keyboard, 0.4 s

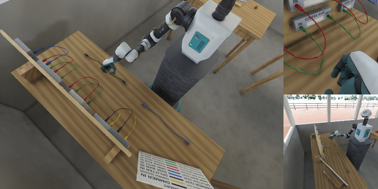R -146 865 508, -1 88 -47, -97 12 23, 13, tips 17 27 106, 17 67 108, 6 44 74, -10 40 66, -21 39 59. Base. Camera 1009, 10 92 38, 99 -11 0

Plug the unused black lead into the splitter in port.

> d23 f20 w9 i1 q16 j1
